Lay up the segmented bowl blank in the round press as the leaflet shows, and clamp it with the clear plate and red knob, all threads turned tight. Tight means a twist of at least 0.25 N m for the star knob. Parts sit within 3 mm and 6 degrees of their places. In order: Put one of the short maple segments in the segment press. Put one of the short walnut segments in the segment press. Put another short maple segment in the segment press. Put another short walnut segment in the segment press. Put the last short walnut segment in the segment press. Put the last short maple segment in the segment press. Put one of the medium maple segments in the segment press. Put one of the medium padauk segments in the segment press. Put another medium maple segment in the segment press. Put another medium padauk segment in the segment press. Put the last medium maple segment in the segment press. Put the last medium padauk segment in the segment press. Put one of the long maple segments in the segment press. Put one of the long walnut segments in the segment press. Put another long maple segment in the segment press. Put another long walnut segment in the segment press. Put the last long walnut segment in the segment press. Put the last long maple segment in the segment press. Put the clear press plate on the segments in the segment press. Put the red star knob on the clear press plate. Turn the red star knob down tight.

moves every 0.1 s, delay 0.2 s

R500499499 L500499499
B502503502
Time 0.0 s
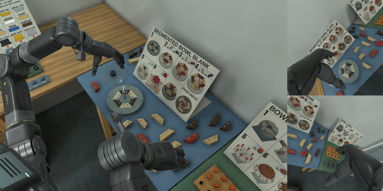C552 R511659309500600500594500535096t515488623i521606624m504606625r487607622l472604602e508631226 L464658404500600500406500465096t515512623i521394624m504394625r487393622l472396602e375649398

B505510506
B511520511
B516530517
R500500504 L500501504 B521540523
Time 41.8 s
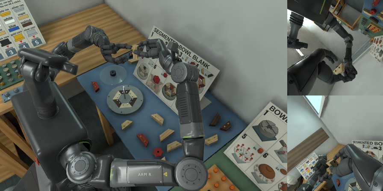C552 R495638411408526530529492595010t516529624i515564625m506545563r490543556l478542551e534666304 L483646416592473471528492596044t515483624i524424625m506423625r490460566l479461560e390701478

L501496498
L504494496499500500500
L508492494498500500500
L511493493498500500500
L511495494
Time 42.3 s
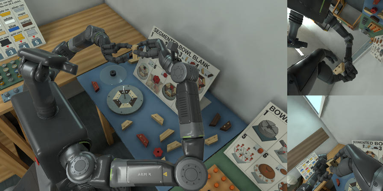C552 R495638411408526530529492595010t516529624i515564625m506545563r490543556l478542551e534666304 L484645415592473471528493596044t515483624i524424625m506423625r490460566l479461560e391700478

L510498495
L506499497
L503499498
Rt502524492 L501499499
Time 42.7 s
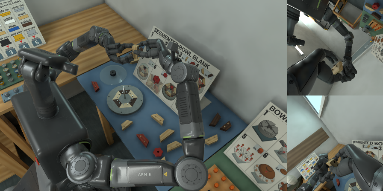C552 R495638411408526530529492595010t516529624i515564625m506545563r490543556l478542551e534666304 L489644413592473471528495596044t515483624i524424625m506423625r490460566l479461560e397699478

hold
hold
hold
L498500499t500495500i500505500m500505500
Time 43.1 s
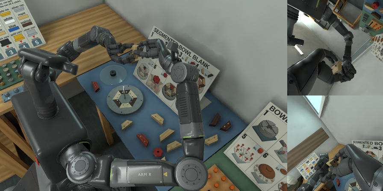C552 R495638411408526530529492595010t516529624i515564625m506545563r490543556l478542551e534666304 L490644413592472472528495596044t515483624i524424625m506423625r490460566l479461560e398699478

hold
L498500499t500495500i500505500m500505500
Lt500496500i500505500m500505500
Lt500496500i500505500m500505500
Lt500496500i500505500m500505500
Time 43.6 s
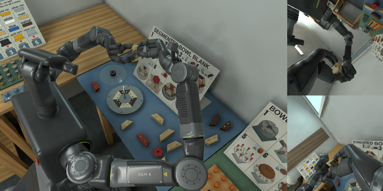C552 R495638411408526530529492595010t516529624i515564625m506545563r490543556l478542551e534666304 L490644413592472472528495596035t515478624i524428625m506428625r490460566l479461560e398699478

Lt500495500i500505500m500505500
Lt500495500i500505500m501500500
Lt499500500i500503500m500499500
Lt500490497i499505498m500505498r500500499l500500499
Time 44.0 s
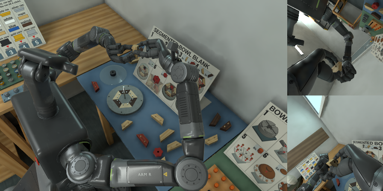C552 R495638411408526530529492595010t516529624i515564626m506545563r490543556l478542551e534666304 L490644413592472472528494596024t515474625i524434626m506434626r490460566l479461560e398699478

Lt502479493i498510496m499511496r500500497l500500497
Lt503471489i498513495m499514494l501500497
Lt503473490r500500497
Lt503473490i498514496r500500497l501499497
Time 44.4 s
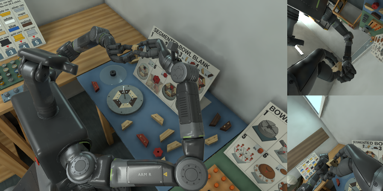C552 R495638411408526530529492595010t515529624i515564626m506545563r490543556l478542551e534666304 L490644413592472472528495596021t515472624i524436625m506435625r490460565l479461559e398699478

Rt501518494i502483494 Lm500513495
Rt500506499i501494499 Lr500500497l500500498
Rt500499500i500501500 Lr500500497l500500498
Rt500499500i500501500
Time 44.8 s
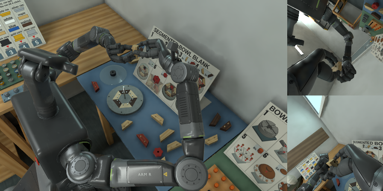C552 R495638411408526530529492595010t515529624i515564625m506545563r490543556l478542551e534666304 L490644413592473472528494596020t515471624i524436625m506436625r490460561l479460555e398699478

Rt500498500i500501500
Rt500498500i500502500 Li498514495r500499498l500499498
Rt500495500i500506500m500500502r500499501l500499501
Rt500490500i500510500m500499506r500500503l500500503
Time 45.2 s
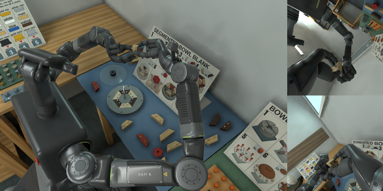C552 R495638411408526530529492595014t515526625i515566626m506545563r490543556l478542551e534666304 L490644413592472471528495596020t515471624i524436625m506436625r490460558l479460553e398699478

Rt500492500r500498506l501498505 Lr499498499l500499499
Rm500500506r500499503l500499503
Rm500500506r500497504l501498504
Rr500498503
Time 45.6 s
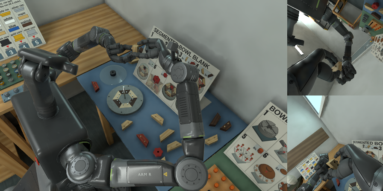C552 R495638411408526530529492595027t515518625i515576626m506544568r490541561l478540555e534666304 L490644413592472472528495596020t515471624i524436625m507436625r490458556l478459551e398699478

Rr500499503l501499503
Rm500500501r500500502
hold
Rr500501501l500500501
Rr500501501
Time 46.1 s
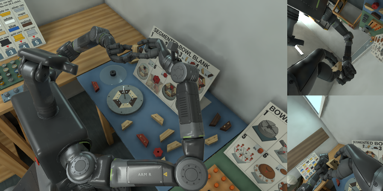C552 R495638411408526530529492595028t515517625i515577626m506544574r490539565l479539559e534666304 L490644413592472472528494596020t515471624i524436625m507436625r490458556l478458551e398699478

R500499499 L498499499
R506498497 L492501501
R513496494 L486504503500500501500
R522494490500500499500 L482508503500499505500
R528494487500499497500e501506501 L482511501500498509500
R526503486501496493500 L487512498501497512500e474481506
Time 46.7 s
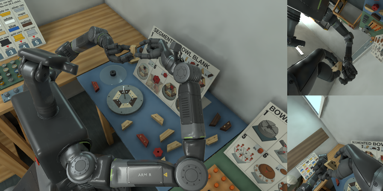C552 R498637410408526530529492595028t515517625i515577626m506544574r490540566l479539560e534666304 L487645414592473472528495596020t515471624i524436625m507436625r490458556l478458551e395700478

R519513487501493488500 L493513495501497514500
R513517488502492486500 L495512494501497516500
R510519489501492485500 L495513494501496517500
R508519490501492485500 L496513494501496516500
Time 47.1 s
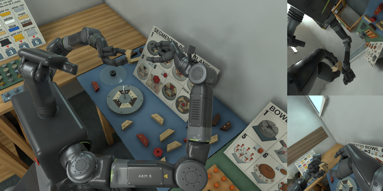C552 R508638406409532527525489596028t515517625i515577626m506544574r490540566l479539560e535669304 L482650414596486475525498597020t515471624i524436625m507436625r490458556l478458551e384694480

R508519490501492485500 L496513494501497516500
R508520490502492486500 L496513494501497516500
R508520489502492486500 L496513494501496516500
R508519488501492485500 L496513494501496516500e500481501
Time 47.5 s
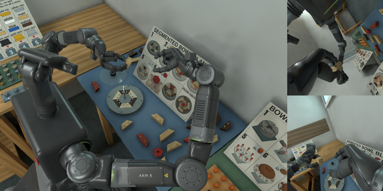C552 R513647401416550518511483598028t515517625i515577626m506544574r490540566l479539560e535670306 L481657412598509480520503598020t515471624i524436625m507436625r490458556l478458551e381684481

R508517488501492485500 L496513494501497516500
R508518488501492485500 L496513494501497516500
R507520490501492485500 L497513495501497516500
R508520490502492485500e500499497 L497513495501496516500
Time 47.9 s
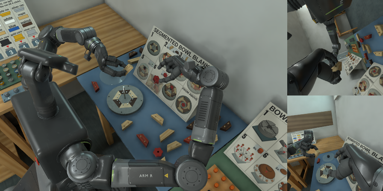C552 R518657396428569509494480598028t515517625i515577626m506544574r490540566l479539560e535671306 L479665409593534485513506599020t515471624i524436625m507436625r490458556l478458551e381677481

R508520489502492486500 L497514494502496516500
R508519488501492486500 L497514494502497516500
R508519488501492485500 L497513494501497515500
R508520488501492485500 L498513495501496515500e513487498
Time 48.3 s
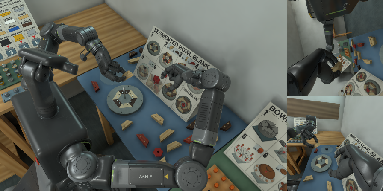C552 R521665392441581504480480596028t515517625i515577626m506544574r490540566l479539560e535672304 L478671408584553490507507599020t515471624i524436625m507436625r490458556l478458551e385672481

R507520487501492485500 L498513494501496516500
R508520487502492486500 L498513494501496516500
R508520488502492486500 L498514495501497516500
R508520489501492485500 L499515495501497516500
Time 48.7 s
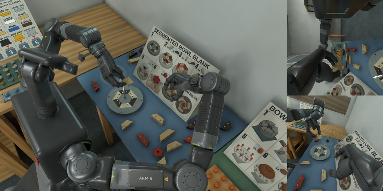C552 R526675387459591500465484592028t515517625i515577626m506544574r490540566l479539560e535673302 L477678406571571495501506600020t515471624i524436625m507436625r490458556l478458551e391667481

R507520489501492485500 L498515495501497516500
R505519489501493487500 L498516495501496515500
R505517489501494488500 L498519496501496515500
R504514491501494490500 L498528497501497513500e512501498
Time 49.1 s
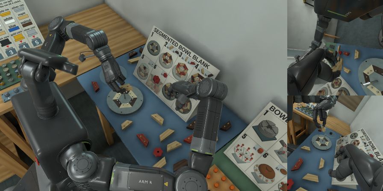C552 R531685382482598499450492586028t515517625i515577626m506544574r490540566l479539560e534675298 L476686404550587499494505600020t515471624i524436625m507436625r490458556l478458551e399664480

R503510493501495492500e498500492 L499537500501498510500
R502506496501497495500 L498542503500499505500
R500503498500498496500 L497541505
L496538506500500500500
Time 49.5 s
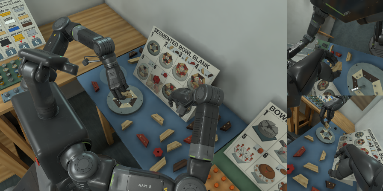C552 R534692378497600500443498582028t515517625i515577626m506544574r490540566l479539560e534677294 L475698403532595502489502599020t515471624i524436625m507436625r490458556l478458551e404664479

L497532507
L498525508
R499499499 L498519507
L499512505
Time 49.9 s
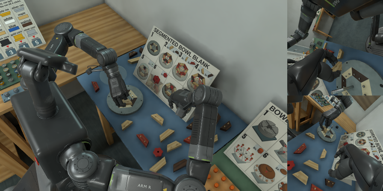C552 R534693377500600500441500581028t515517625i515577626m506544574r490540566l479539560e533677293 L474713405531595502488502599020t515471624i524436625m507436625r490458556l478458551e402673480

L499506503
hold
L499500500t504474490r500499500
hold
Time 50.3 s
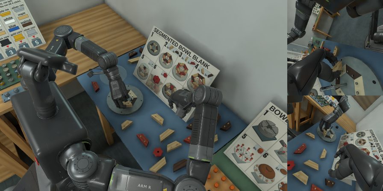C552 R534693377500600500441500581028t515517625i515577626m506544574r490540566l479539560e533677293 L474720408531595502488502599020t515471624i524436625m507436625r490458556l478458551e400677480

hold
L499499501
L498500502500500501500
L498501503
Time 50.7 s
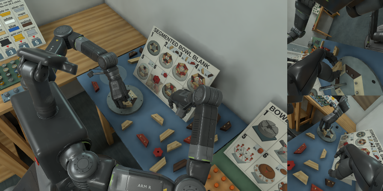C552 R534693377500600500441500581028t515517625i515577626m506544574r490540566l479539560e533677293 L474721408531595502488502599020t516471624i524436625m507436625r490457556l478458551e400677480

L498502503
L498502503
L498501502
L498500501
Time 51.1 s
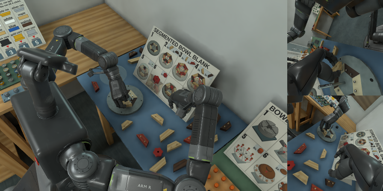C552 R534693377500600500441500581028t515517625i515577626m506544574r490540566l479539560e533677293 L474721409530595502488502599020t516471624i524436625m507436625r490457556l478458551e399677480

hold
hold
hold
L500499500501501501500
L500499500501503501500
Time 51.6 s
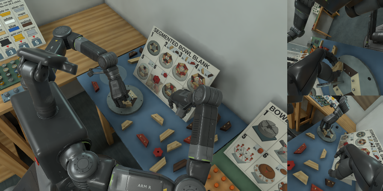C552 R534693377500600500441500581028t515517625i515577626m506544574r490540566l479539560e533677293 L473722410530595502488502599020t516471624i524436625m507436625r490457556l478458551e398678481

L500500500501503500500
L500501500
L500502500
L499503499e501498500
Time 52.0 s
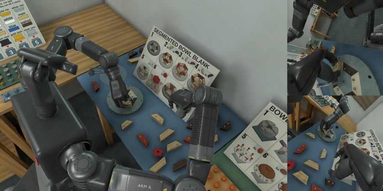C552 R534693377500600500441500581028t515517625i515577626m506544574r490540566l479539560e533677293 L473722410529596502491501600020t516471624i524436625m507436625r490457556l478458551e399678480

L499504499
L500499500
hold
L499496500t502474491i498515495
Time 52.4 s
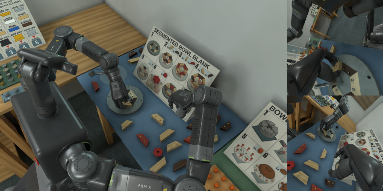C552 R534693377500600500441500581028t515517625i515577626m506544574r490540566l479539560e533677293 L474724410529596502492500600020t516471624i524436625m507436625r490457556l478458551e400677480

hold
hold
hold
hold
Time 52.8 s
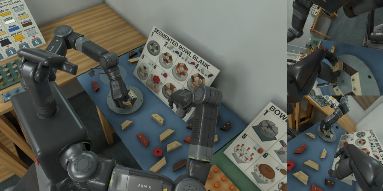C552 R534693377500600500441500581028t515517625i515577626m506544574r490540566l479539560e533677293 L474723410529596502491500600020t516471624i525436625m507436625r490457556l478458551e400677480

L499500500
L499501500
L499502500
L499502500
L499502500
L499502500
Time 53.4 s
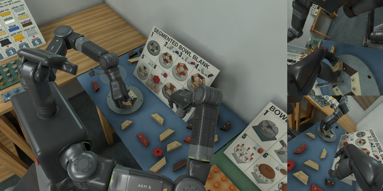C552 R534693377500600500441500581028t515517625i515577626m506544574r490540566l479539560e533677293 L474723410529596502491500600020t516471624i525436625m507436625r490457556l478458551e399677480

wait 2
Lt501486496i498507498m499507497
Lt501500500i500501500m500501500
Lt500501500i500499500m500499500
Lt500501500i500498500m500498500
Lt500501500i500498500m500498500
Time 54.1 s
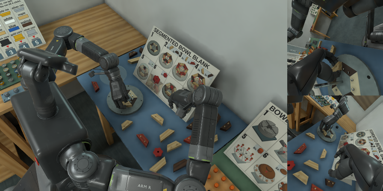C552 R534693377500600500441500581028t515517625i515577626m506544574r490540566l479539560e533677293 L473724410529596502491500600021t516472624i524436625m506436625r490457556l478458551e399678480

L499500500t500502500i500498500m500498500
Lt500506500i500494500m500494500r500501502l500501503
Lt499505500r500502506
Lr500501505l501502506
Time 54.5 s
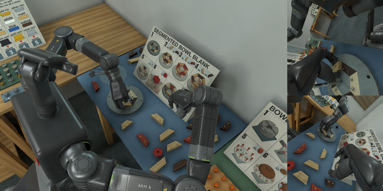C552 R534693377500600500441500581028t515517625i515577626m506544574r490540566l479539560e533677293 L474724410529596502491500600026t516474624i524433626m506433625r490457556l478458551e399678480

Li499499500r500500502
Lr500500502l500500503
Lr500500502l500500502
Ll500500502
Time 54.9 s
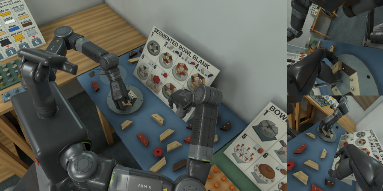C552 R534693377500600500441500581028t515517625i515577626m506544574r490540566l479539560e533677293 L474724410529596502491500600036t515479624i524428626m506428625r490459561l479461556e399678480

Lr500500502
hold
L500496499r500500502
L500490499r500501501
L500483499r500501501
L499476498
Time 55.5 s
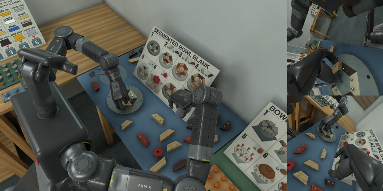C552 R534693377500600500441500581028t515517625i515577626m506544574r490540566l479539560e533677293 L474724410529596502491500600036t515479624i523428626m506428625r490459565l478461559e400678480

L499468495
L498461492
L499458494
L501458500500498500500
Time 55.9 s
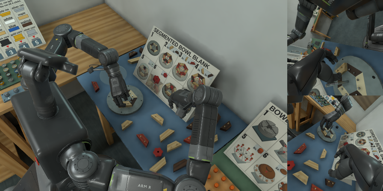C552 R534693377500600500441500581028t515517625i515577626m506544574r490540566l479539560e533677293 L474715409529596502491500600036t515479624i523428626m506428625r490460566l478461559e401674480

L502467513500496500500
L502482530500494500500e483494502
L502494541500493500500
L502499544500492500500
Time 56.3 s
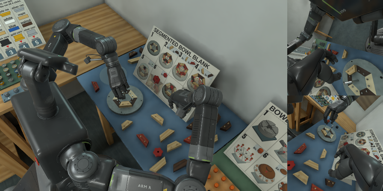C552 R534693377500600500441500581028t515517625i515577626m506544574r490540566l479539560e533677293 L474700408530595503490500599036t515479624i523428626m506428625r490460566l478461559e401667480

L502500544500492501500
L503499544500492501500
L503499544501492500500
L502500545501492500500e484501501
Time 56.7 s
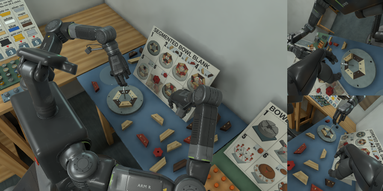C552 R534693377500600500441500581028t515517625i515577626m506544574r490540566l479539560e533677293 L475697428528596506478501598036t515479624i523428626m506428625r490460566l478461559e392669481

L501500546501492500500
L502500545501492500500
L504499545501492500500
L505499544500492500500
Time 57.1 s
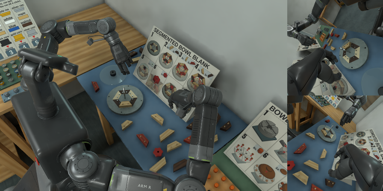C552 R534693377500600499441500581028t515517625i515577626m506544574r490540566l479539560e534678293 L476698447527596509467500594036t515479624i523428626m506428625r490460566l478461559e385670481

L504499544500492500500e499499500
L503501543501492500500
L502501544501492500500
L502500545501492500500
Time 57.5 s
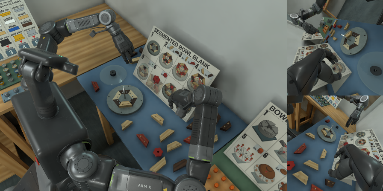C552 R534693377500600500441500581028t515517625i515577626m506544574r490540566l479539560e534677293 L478698464526596512457501590036t515479624i523428626m506428625r490460566l478461559e384671481

L502500546501492500500
L503500545501492500500
L503502544501492500500e512497499
L503503543501492500500
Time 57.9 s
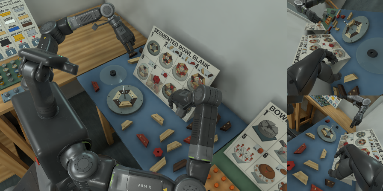C552 R534693377500600500441500581028t515517625i515577626m506544574r490540566l479539560e534677293 L479698485524596515446500584036t515479624i523428626m506428625r490460566l478461559e385671481

L502510537501493500500
L501524526500495500500
L501532515
L500533506
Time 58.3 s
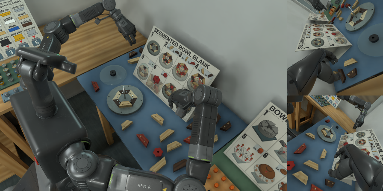C552 R534693377500600500441500581028t515517625i515577626m506544574r490540566l479539560e533676292 L480701503522596518437500578036t515479624i523428626m506428625r490460566l478461559e391671481

L499527501
L498523499e496507501
L498517499
L499512499
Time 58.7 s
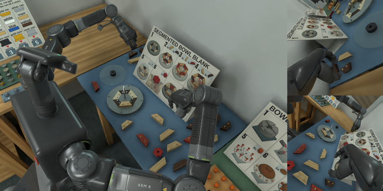C552 R534693378500600500441500581028t515517625i515577626m506544574r490540566l479539560e533677292 L480714508522596518436500577036t515479624i523428626m506428625r490460566l478461559e391677481

L499506499
hold
hold
hold
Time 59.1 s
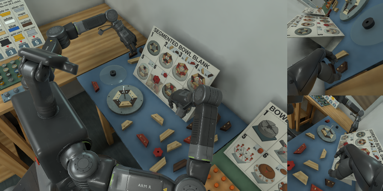C552 R534693377500600500441500581028t515517625i515577626m506544574r490540566l479539560e533677293 L480720508522596519436500577036t515479624i523428626m506428625r490460566l478461559e390678481

L500502498
L501506497
L501511497
L501514498501500499500
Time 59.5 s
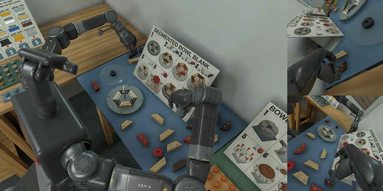C552 R534693377500600500441500581028t515517625i515577626m506544574r490540566l479539560e533677293 L480721508522596519436500577036t515479624i523428626m506428625r490460566l478461559e390679481

L500513499
L499509499
L499506499500500500500
L500504499
